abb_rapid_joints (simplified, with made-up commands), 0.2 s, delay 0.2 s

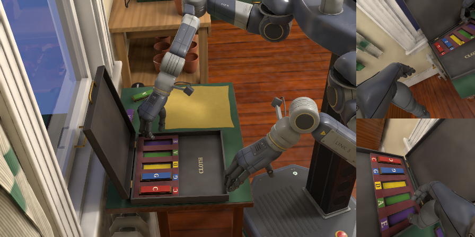R joints 38 97 -105 90 75 -43 37, 571 -106 78, 1 0 -100, 90 43 1, 30, tips 14 24 124, 24 69 125, 6 70 126, -10 41 66, -22 39 59. L joints 79 79 -59 118 79 -88 23, 421 295 204, 0 0 -100, -98 18 0, 96, tips 15 12 123, 21 -106 124, 4 -106 125, -13 -107 122, -28 -104 102. Torso joints 437. Base. Camera 796 981 1092, -21 -73 -66, -94 32 -6
T_ROB_R: MoveAbsJ [37.6,97.3,-104.6,90.2,75.2,-42.8,37.2], v10, fine, tool0;
T_ROB_R: g_MoveTo 30.5;
T_ROB_R: Set_thumb [14.5,24.0,124.3];
T_ROB_R: Set_index [23.6,69.3,125.4];
T_ROB_R: Set_middle [5.9,69.6,125.6];
T_ROB_R: Set_ring [-10.2,40.6,65.7];
T_ROB_R: Set_little [-21.7,38.9,59.4];
T_ROB_L: MoveAbsJ [78.9,79.1,-58.9,118.2,78.8,-88.5,22.9], v10, fine, tool0;
T_ROB_L: g_MoveTo 96.0;
T_ROB_L: Set_thumb [15.1,12.0,123.1];
T_ROB_L: Set_index [21.1,-105.7,124.2];
T_ROB_L: Set_middle [4.0,-106.2,125.3];
T_ROB_L: Set_ring [-12.5,-106.9,121.5];
T_ROB_L: Set_little [-28.1,-104.4,102.2];
Set_torso [437.3];
Set_base [0.0,0.0,0.0];

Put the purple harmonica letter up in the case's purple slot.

T_ROB_R: MoveAbsJ [43.3,99.7,-106.2,97.1,64.7,-49.3,60.6], v200, fine, tool0;
T_ROB_R: Set_thumb [14.6,23.7,124.3];
T_ROB_R: Set_index [23.6,69.1,125.4];
T_ROB_R: Set_middle [5.8,68.9,125.5];
T_ROB_R: Set_ring [-10.2,40.6,65.8];
T_ROB_R: Set_little [-20.8,38.8,58.9];
T_ROB_L: MoveAbsJ [78.9,79.1,-58.9,118.2,78.7,-88.4,22.9], v10, fine, tool0;
Set_base [-0.1,-0.2,0.0];
